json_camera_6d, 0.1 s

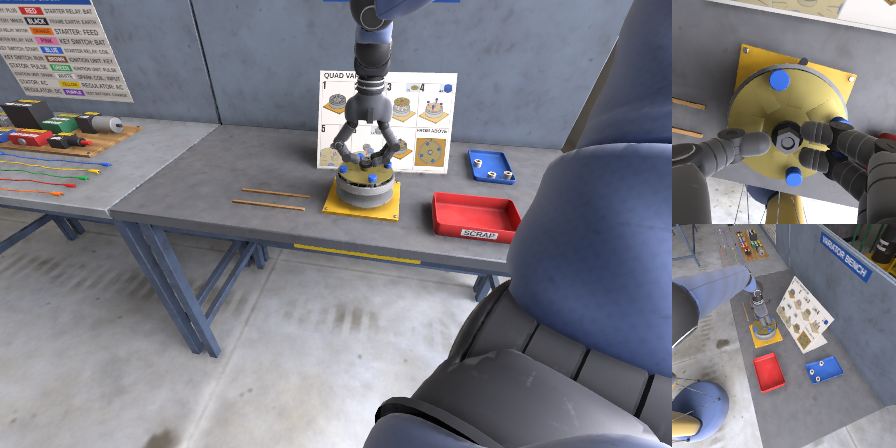R 75 -162 784, -1 77 64, 100 1 0, 28, tips 0 -25 158, 15 25 160, -15 26 160. Base. Head -43 39. Camera 483, 0 -78 -63
{"arm": {"position": [0.075, -0.162, 0.784], "rotation": [0.003, -0.637, 0.771, 1.000, 0.007, 0.002], "gripper": 0.028, "thumb": [0.000, -0.025, 0.158], "index": [0.015, 0.025, 0.160], "middle": [-0.015, 0.026, 0.160]}, "base": [0.000, 0.000, 0.000], "head": [-0.748, 0.678]}

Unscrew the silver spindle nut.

{"arm": {"position": [0.076, -0.163, 0.785], "rotation": [0.417, -0.578, 0.701, 0.909, 0.268, -0.320], "gripper": 0.026, "thumb": [0.000, -0.025, 0.159], "index": [0.015, 0.023, 0.160], "middle": [-0.015, 0.024, 0.160]}, "base": [0.000, 0.000, 0.000], "head": [-0.748, 0.678]}
